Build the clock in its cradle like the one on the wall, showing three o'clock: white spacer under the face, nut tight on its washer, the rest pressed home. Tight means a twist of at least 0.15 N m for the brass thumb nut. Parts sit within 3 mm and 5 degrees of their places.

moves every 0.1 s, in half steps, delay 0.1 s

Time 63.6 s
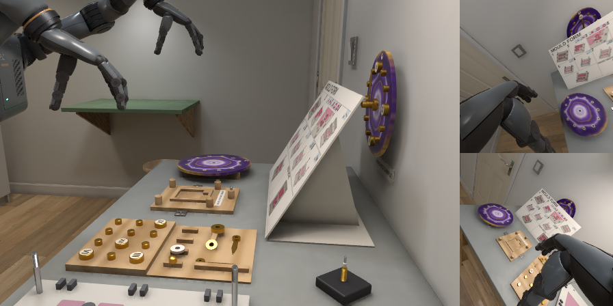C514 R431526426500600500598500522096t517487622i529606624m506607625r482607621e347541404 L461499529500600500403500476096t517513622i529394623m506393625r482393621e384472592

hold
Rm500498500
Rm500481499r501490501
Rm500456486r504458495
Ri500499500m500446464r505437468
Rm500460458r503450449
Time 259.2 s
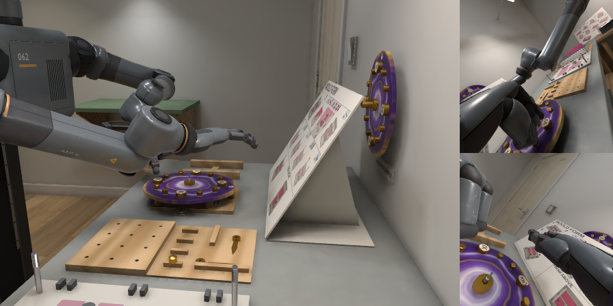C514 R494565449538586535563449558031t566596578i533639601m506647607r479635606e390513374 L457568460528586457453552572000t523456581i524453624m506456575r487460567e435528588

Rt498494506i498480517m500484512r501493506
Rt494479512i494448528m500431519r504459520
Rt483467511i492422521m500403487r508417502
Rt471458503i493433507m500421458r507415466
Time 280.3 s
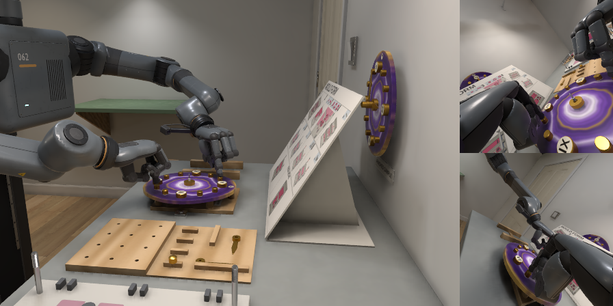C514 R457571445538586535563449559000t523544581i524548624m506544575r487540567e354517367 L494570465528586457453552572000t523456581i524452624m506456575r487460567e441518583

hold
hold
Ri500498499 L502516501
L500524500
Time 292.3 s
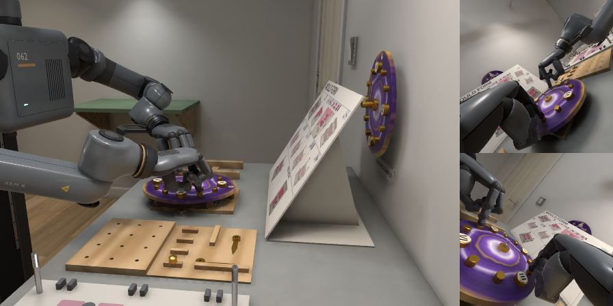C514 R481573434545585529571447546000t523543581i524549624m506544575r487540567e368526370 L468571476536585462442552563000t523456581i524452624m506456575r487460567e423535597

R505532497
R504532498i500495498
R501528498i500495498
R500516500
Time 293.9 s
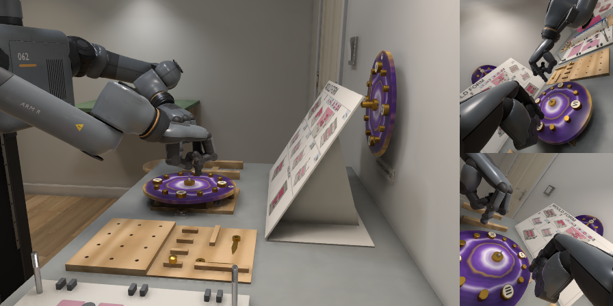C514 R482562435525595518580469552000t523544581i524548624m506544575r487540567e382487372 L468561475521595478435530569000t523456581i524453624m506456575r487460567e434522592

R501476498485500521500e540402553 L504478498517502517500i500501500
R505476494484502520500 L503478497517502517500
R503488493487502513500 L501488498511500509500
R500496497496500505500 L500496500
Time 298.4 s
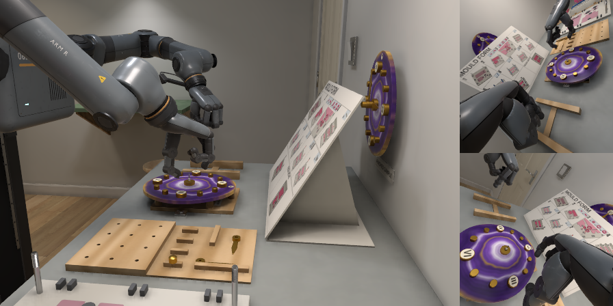C514 R479562435507600504583492555032t517513612i527579614m506544575r487540567e392466384 L480557514500600501432500573000t523456581i524452624m506456575r487460567e421493607

R490518502499500504500t500501499i500499498
R490518502497500503500t501506498i500495498m500500498r500500498
R492516501497500503500t500502499i500497500m500499500r500500499
R492514501497500503500t500503500m500500501
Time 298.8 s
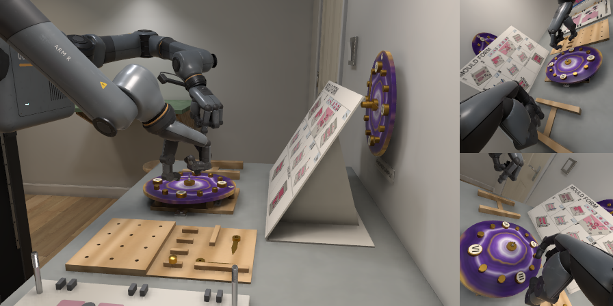C514 R476567435503600502584496555021t517520608i526572608m506544574r487540567e394466386 L480557514500600501432500573000t523456581i524452624m506456575r487460567e421493607

R493514502497500503500t500498501i500500501m500500501r500500501
R494514501497500503500t500504499i499494498m500500498r500500499
R494512501t499500500i500499500m500500501r500500501
R494508501t500502499i500497499m500499500r500501500
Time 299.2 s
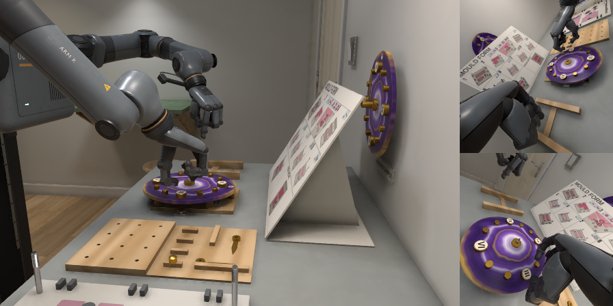C514 R475570435501600500584499555017t518523607i526568608m506544574r487540566e396466386 L480557514500600501432500573000t523456581i524452624m506456575r487460567e421493607

R496508502t500500501i500502501m500500501r500500501
R497508500499500502500i500502501
R500506500
R500506500
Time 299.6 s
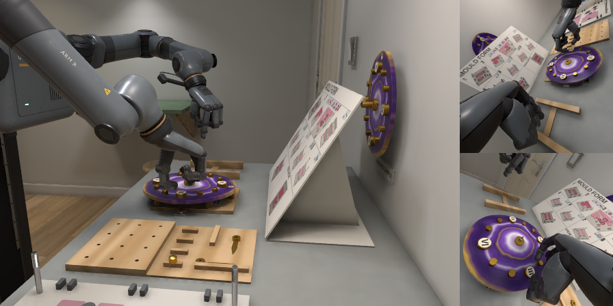C514 R474572435500600500584500555014t517525608i526568609m506544575r487540567e397467386 L480557514500600501432500573000t523456581i524452624m506456575r487460567e421493607

R500506500
R500506500
hold
hold
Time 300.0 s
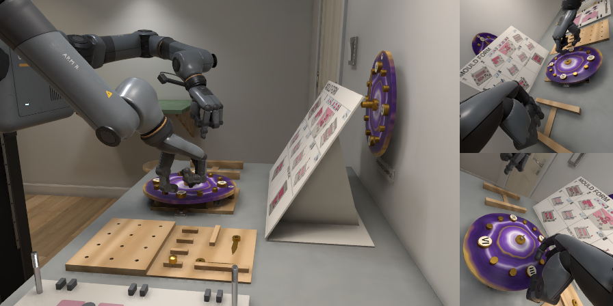C514 R474573435500600500584500555015t517525608i526569609m506544575r487540567e397468386 L480557514500600501432500573000t523456581i524452624m506456575r487460567e421493607

hold
R497508500t500503500i500497500
R496516499t500505500i500495500
R496514499i500495500
R498506499i500495500
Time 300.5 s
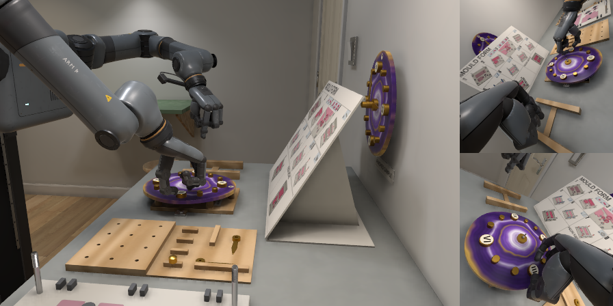C514 R473575435500600500584500555011t517527608i526566609m506544575r487540567e398469386 L480557514500600501432500573000t523456581i524452624m506456575r487460567e421493607

R500502500t500497500i500495500
Ri500495500
Rt500501499i500497499
Rt501504499i500497498m500500498r500500498
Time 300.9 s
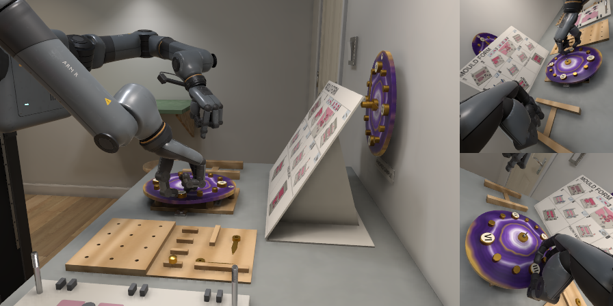C514 R473576435500600500584500555009t517527608i525561609m506544575r487540567e398470386 L480557514500600501432500573000t523456581i524452624m506456575r487460567e421493607

Rt501506499i500496498m500500497r500500497
Ri500495497m500500497r500500497
Rt500506498i499493497m500500497r500500497
Rm500500497r500500497
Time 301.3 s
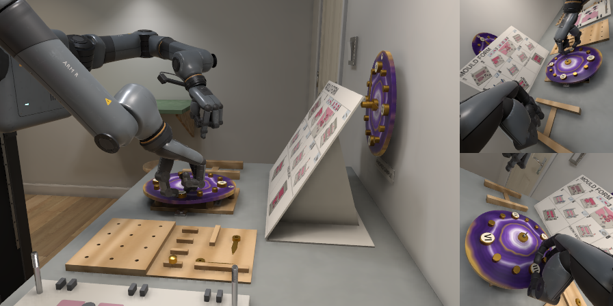C514 R473576435500600500584500555007t517528608i525561609m506544572r487540564e398470386 L480557514500600501432500573000t523456581i524452624m506456575r487460567e421493607

Rt501507497i500492496m500500497r500500497
Rt501508497m500500497r500501498
R500502500500498500500i499491495
R500502500500492500500t501509497i499490495r500501499
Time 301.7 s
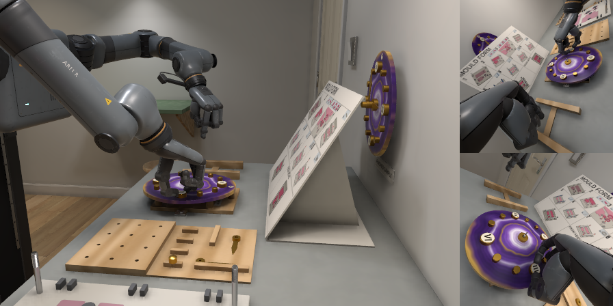C514 R473576435500600500584500555007t517529608i525561609m506544568r487540561e398470386 L480557514500600501432500573000t523456581i524452624m506456575r487460567e421493607

R500502500500488500500
R500502500500490500500t501510496i499489494
Rt501511496
Ri499488493
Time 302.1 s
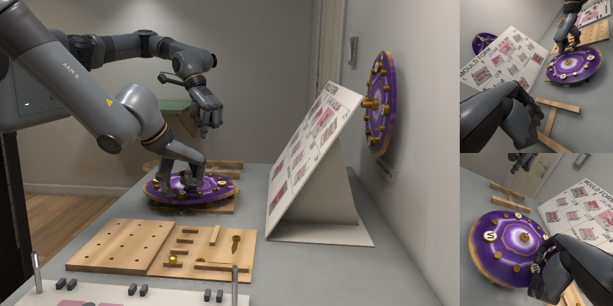C514 R473576435500600500580500560007t517529608i525560609m506544567r487541560e397471384 L480557514500600501432500573000t523456581i524452624m506456575r487460567e421493607

Rt502512495
R500502500t501509496i499490495
Rt501503499i500497499
R500500500t500499500i500501500
Rt500498500
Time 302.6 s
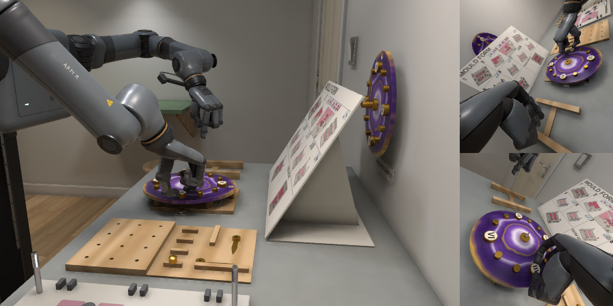C514 R473576435500600500580500560007t517528608i525561609m506544567r487541560e397472384 L480557514500600501432500573000t523456581i524452624m506456575r487460567e421493607

Rt500497500i500502500
Rt500497500i500503500
Rt501495500i501508500m500500501r500500501
Rt501498500i501506500m500500504r500499504
Rm500500506r500499505
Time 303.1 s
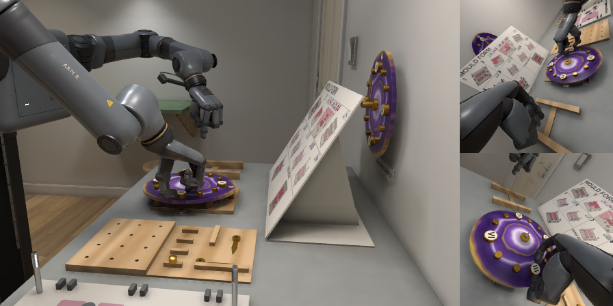C514 R473576435500600500580500560015t517523608i526567609m506544568r487541560e397472384 L480557514500600501432500573000t523456581i524452624m506456575r487460567e421493607

Rm500500505r500499505
Rm500500503
Rm500500502r500500502
R500500500
hold
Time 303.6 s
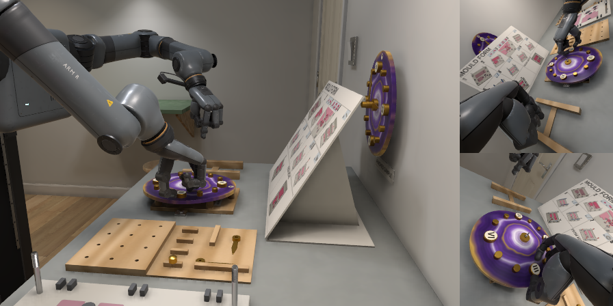C514 R473576435500600500580500560016t517524608i526569609m506544575r487540566e397472384 L480557514500600501432500573000t523456581i524452624m506456575r487460567e421493607

hold
R500496500
R500492500
R500484500
R500474503
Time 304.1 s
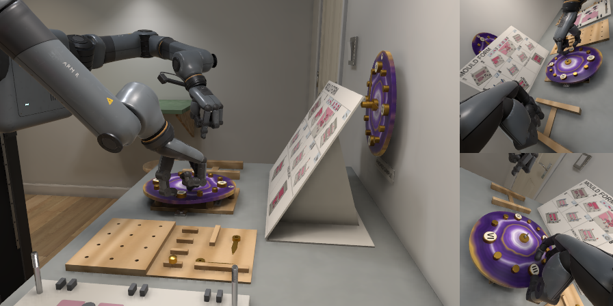C514 R473575435500600500580500560016t517524608i526569609m506544575r487540567e397471384 L480557514500600501432500573000t523456581i524452624m506456575r487460567e421493607

R501466521
R505464545500502500500
R510470570500504500500
R512482590500506500500
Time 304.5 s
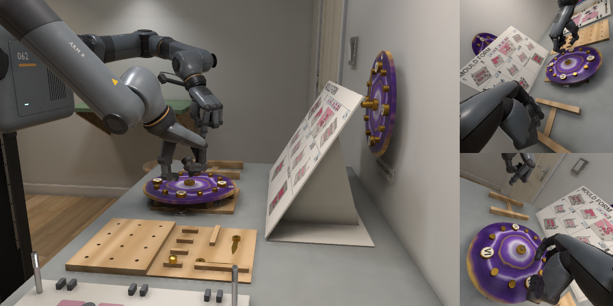C514 R474567442500600500580500559016t517524608i526569609m506544575r487540567e398465388 L480557514500600501432500573000t523456581i524452624m506456575r487460567e421493607

R515494599500506500500
R515504599500506500500
R511516591
R508526576501504498500
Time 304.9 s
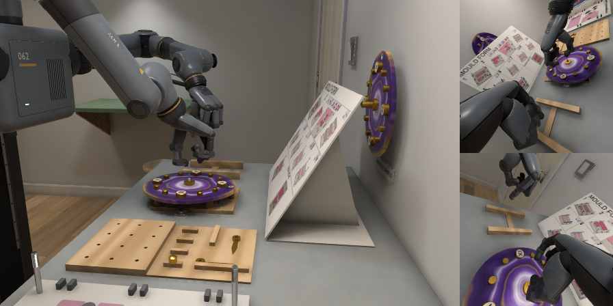C514 R478567464499600500583501556016t517524608i526569609m506544575r487540567e409458404 L480557514500600501432500573000t523456581i524452624m506456575r487460567e421493607

R506532546
R502530520
R500518503e511510512
Re504500508
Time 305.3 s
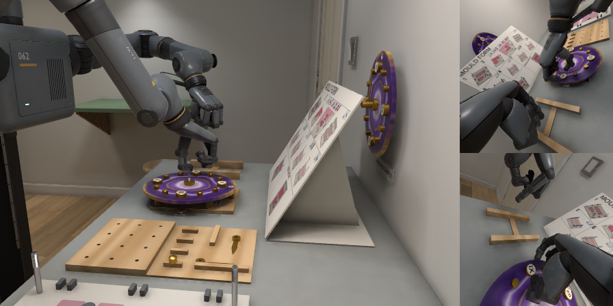C514 R479573473500600500584500555016t517524608i526569609m506544575r487540567e416461413 L480557514500600501432500573000t523456581i524452624m506456575r487460567e421493607

hold
R499500502
R499502502t500503500i500497500
R497508503t500505500i500495500
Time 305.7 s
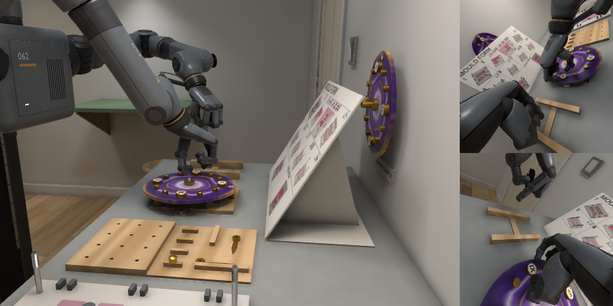C514 R479574473500600500584500555016t517524608i526569609m506544575r487540567e417461415 L480557514500600501432500573000t523456581i524452624m506456575r487460567e421493607

R496514505i500495500
R497512503t500503500i500495500
Ri500495500
Rt500497500i500495500
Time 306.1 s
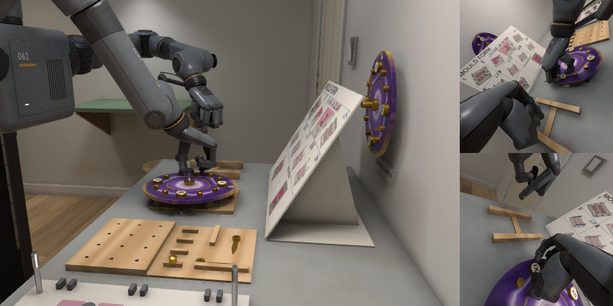C514 R478576473500600500584500555008t517528608i525562609m506544575r487540567e418462415 L480557514500600501432500573000t523456581i524452624m506456575r487460567e421493607

Rt500501499i500497498
Rt501509496i499491494m500500497r500500498
Rt502514494i499487491r500500497
Rt501509497i499490495m500500497r500500497
Rt501506498i499492496m500500497r500500497
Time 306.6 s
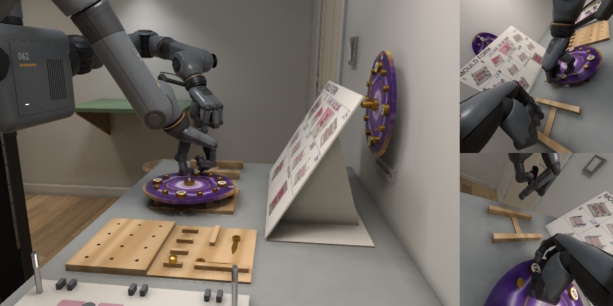C514 R478576473500600500584500555007t517529607i525561609m506544572r487540565e418462415 L480557514500600501432500573000t523456581i524452624m506456575r487460567e421493607

Rm500500497r500500497
Rm500500497r500500497
hold
Rm500500497r500500497
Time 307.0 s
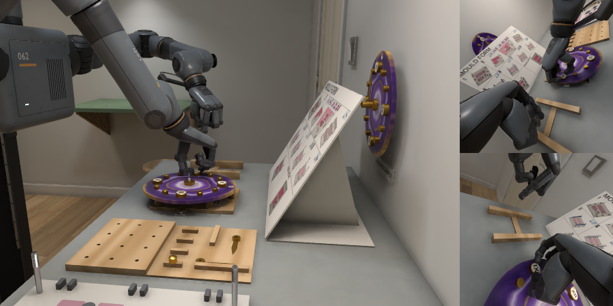C514 R478576473500600500584500555007t517529607i525561609m506544568r487540561e418462415 L480557514500600501432500573000t523456581i524452624m506456575r487460567e421493607

R500502500500498500500
R499502502500488500500m500500497r500501498
R499502502500480500500t501507497i499491495
R499502502500484500500t501509496i499489494m500501498r500501499
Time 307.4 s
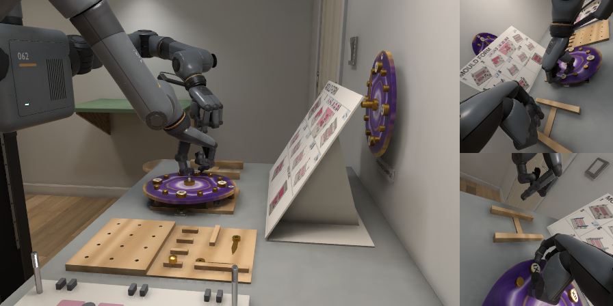C514 R478576473500600500581500559007t517529607i525561609m506544565r487541558e418464414 L480557514500600501432500573000t523456581i524452624m506456575r487460567e421493607

Rt501511495i499487492r500501499
Rt502513494i499485491r500501499
Rt502515493i499484490r500501499
Rt503517492i499482489
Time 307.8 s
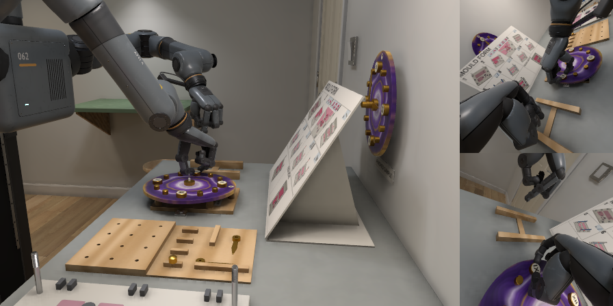C514 R478576474500600500578500563007t517529607i525561609m506545564r487542557e418466411 L480557514500600501432500573000t523456581i524452624m506456575r487460567e421493607

hold
Re498502496
Re496504492
R500502500e498506490 L500500500
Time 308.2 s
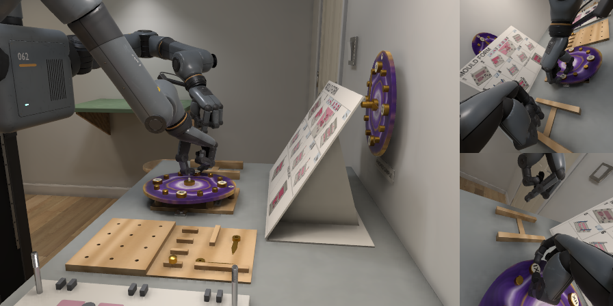C514 R478576474500600500578500563007t517529607i525561609m506545564r486543556e418466410 L480557514500600501432500573000t523456581i524452624m506456575r487460567e421493607

Re499508489
Re499510486
Re497514482
Re496516479
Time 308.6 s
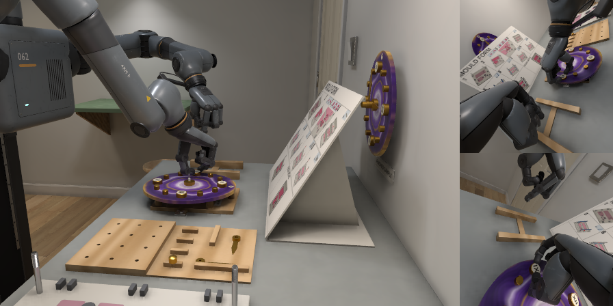C514 R478576474500600501577500563007t516529607i525561609m506545564r486543556e417467408 L480557514500600501432500573000t523456581i524452624m506456575r487460567e421493607

Re498520477
R499502502e497524475
Re496530471
R499502502499500502500e495538468
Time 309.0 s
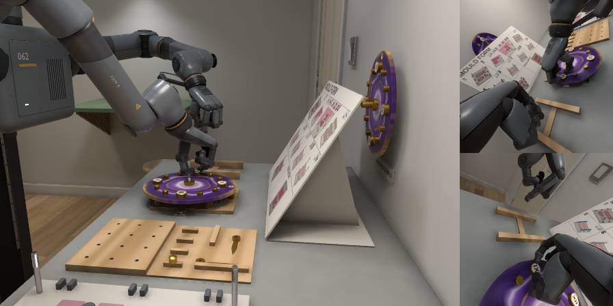C514 R478576474500600501578499563007t516529607i525561609m506545564r486543556e416471403 L480557514500600501432500573000t523456581i524452624m506456575r487460567e421493607

Re494544467
R497502503e494550467
Re492556465
Re491560467
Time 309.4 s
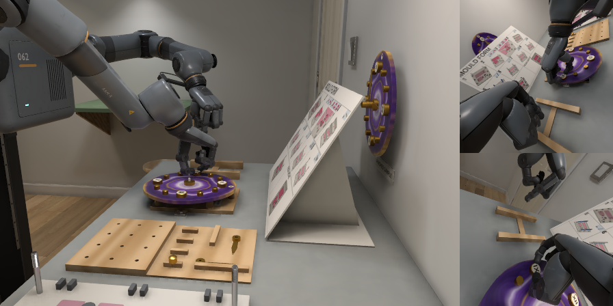C514 R478576473500600500578500563007t516529607i525561609m506545564r486543556e415480396 L480557514500600501432500573000t523456581i524452624m506456575r487460567e421493607

R499502504e490566468
R498502506e487572469
R498500506e486572473
Re486576479
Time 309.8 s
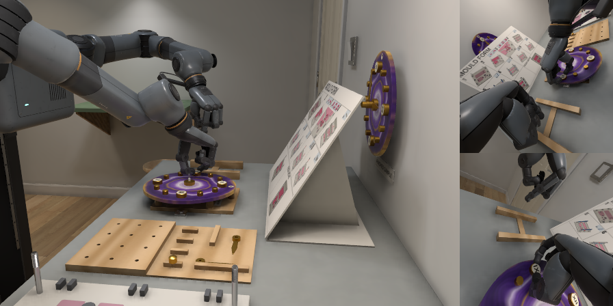C514 R478576473500600500578500563007t515529607i525561609m506545564r486543556e412493389 L480557514500600501432500573000t523456581i524452624m506456575r487460567e421493607

R499500507501498498500e484578485
Re482578488
R499498507t505514493i499486491e483582496
Rt502506498i500494497e490556502
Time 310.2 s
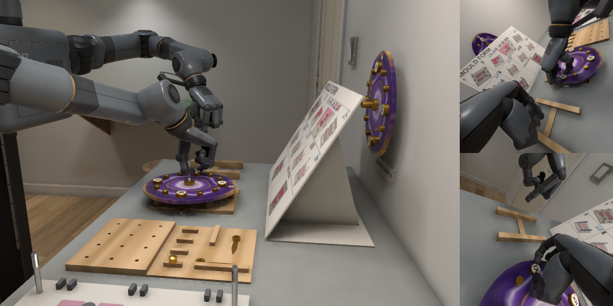C514 R478576473500600500578500563007t515529608i525560610m506545564r486543556e409509386 L480557514500600501432500573000t523456581i524452624m506456575r487460567e421493607

Rt500499500i500501500
hold
Rt500498500i500503500
Rt501497500i501503500
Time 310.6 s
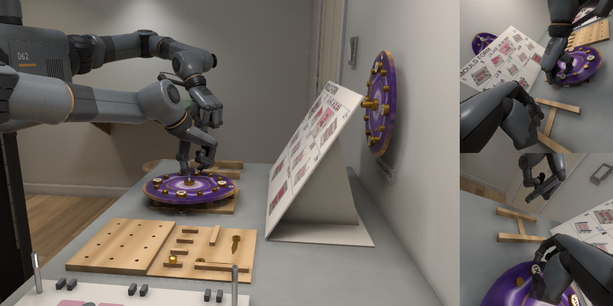C514 R478576473500600500578500563009t515528608i525561609m506545564r486543556e407516386 L480557514500600501432500573000t523456581i524452624m506456575r487460567e421493607

Rt501495500i500506500m500500501r500500501
Rt502495500m500499505r500499505
Rt502498500m500498507
Rt501502500m500499507r500499505
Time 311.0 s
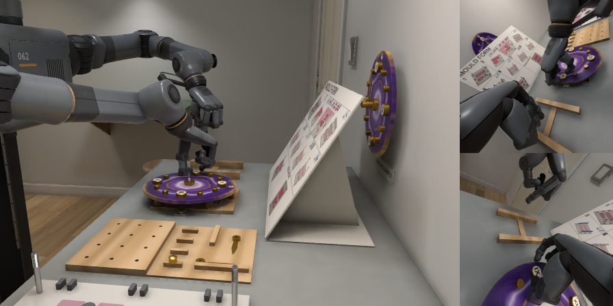C514 R478576474500600500577500563017t516522608i526567610m506544567r487542559e408516386 L480557514500600501432500573000t523456581i524452624m506456575r487460567e420493607

Rt501503500m500500506r500499505
Rr500499505
hold
hold
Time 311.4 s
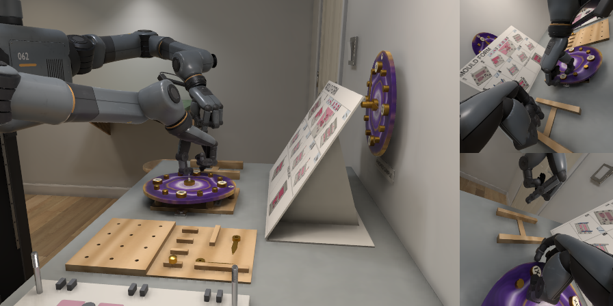C514 R478576474500600500577500563014t517524608i526567610m506543574r487541566e408516386 L480557514500600501432500573000t523456581i524452624m506456575r487460567e421493607

hold
R500496500
R500492500
R500484500
R501476496500502500500
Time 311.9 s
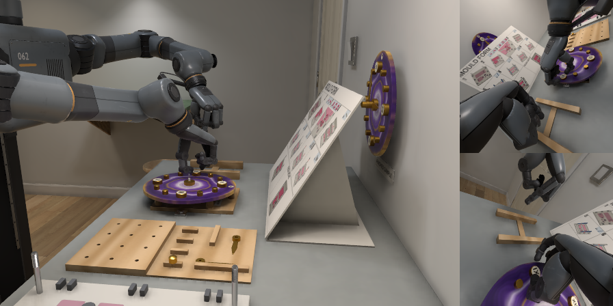C514 R478575474500600500578500563014t517525608i526567610m506543574r487541566e408516386 L480557514500600501432500573000t523456581i524452624m506456575r487460567e421493607

R507468475500514500500
R515464450500528500500
R522474425500542500500
R528488412502554501500
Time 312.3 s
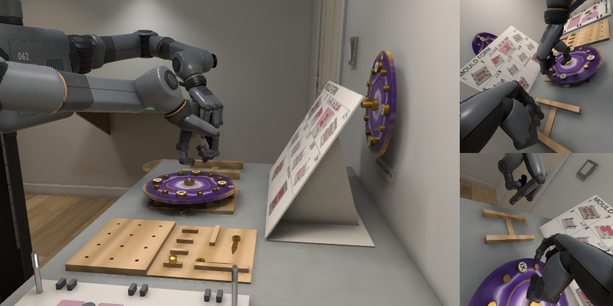C514 R481568466500600500586500551014t517525608i526567610m506543574r487541566e405513383 L480557514500600500432500573000t523456581i524452624m506456575r487460567e421493607

R529498410500558500500
R527504416500560500500e482502488
R525506422500560500500e489502494
R524508426498558499500e496508499
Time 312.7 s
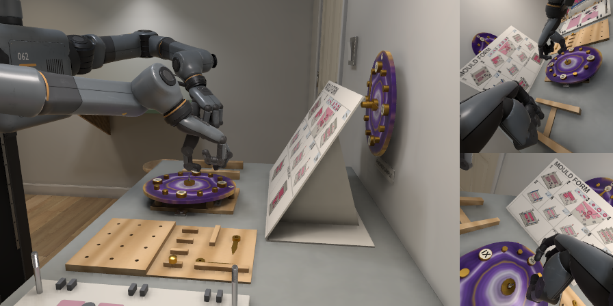C514 R486568447500600501600500509014t517525608i526567610m506543574r487541566e400513379 L480557514500600501432500573000t523456581i524452624m506456575r487460567e421493607

R524510426498560499500e503506503
R524514426500560500500
R525514425500558500500
R525516425498558499500
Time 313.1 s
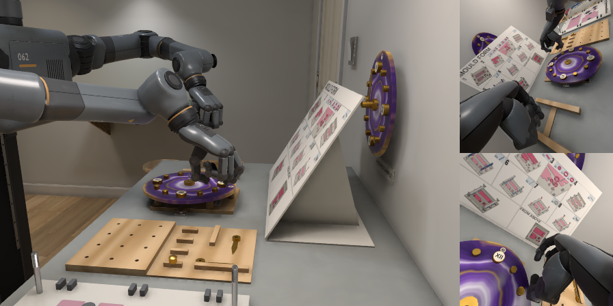C514 R491570430500600501593500464014t517525608i526567610m506543574r487541566e399514379 L480557514500600501432500573000t523456581i524452624m506456575r487460567e421493607

R525520422497560500500
R526524418499558502500
R527532416500554500500
R526538421498548499500e519512518
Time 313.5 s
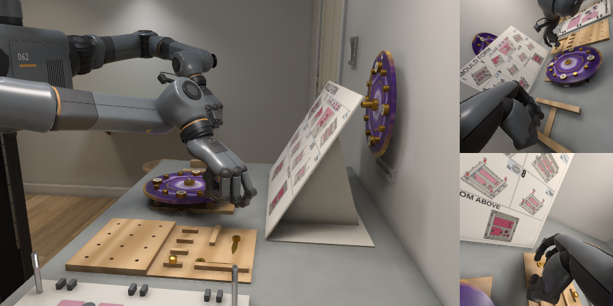C514 R497575412499600500569501428014t517525608i526567610m506543574r487541566e402518382 L480557514500600501432500573000t523456581i524452624m506456575r487460567e421493607

R519538445498530499500
R510534475498514499500
R501524493
hold
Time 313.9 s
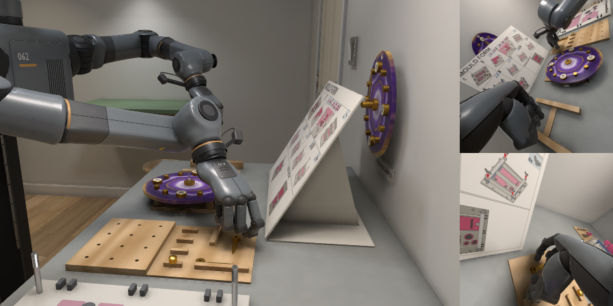C514 R500583402500600500553500415014t517525608i526567610m506543574r487541566e405521385 L480557514500600501432500573000t523456581i524452624m506456575r487460567e421493607

R500500500500500500500
hold
hold
hold
R499498502
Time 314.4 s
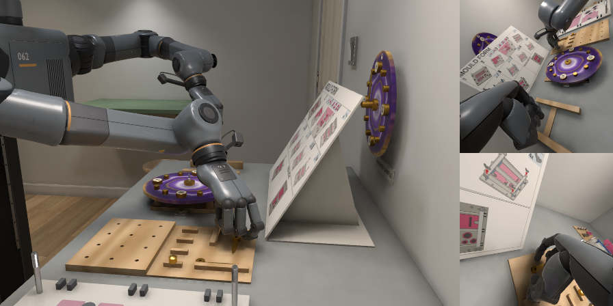C514 R500584402500600500553500415014t517525608i526567610m506543574r487541566e405522385 L480557514500600501432500573000t523456581i524452624m506456575r487460567e421493607

R498500499t500504500i499494499
R501506493
R500508490t500504500i500494500
R499508494i500495500
Rt500502500i500495500
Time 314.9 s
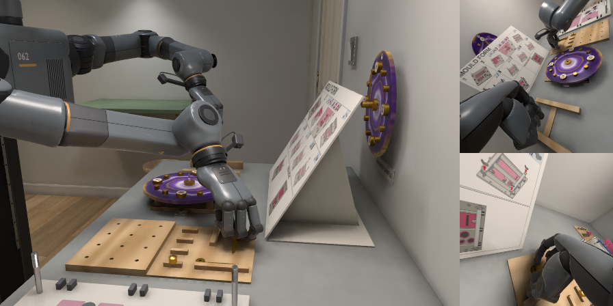C514 R500584401500600500553500415007t517528608i525562609m506543574r487541566e405522385 L480557514500600501432500573000t523456581i524452624m506456575r487460567e421493607

R499502502t500502500i500495500
Rt500503500i500495500
Rt500504500i500495500
R500502500t500502498i500498498
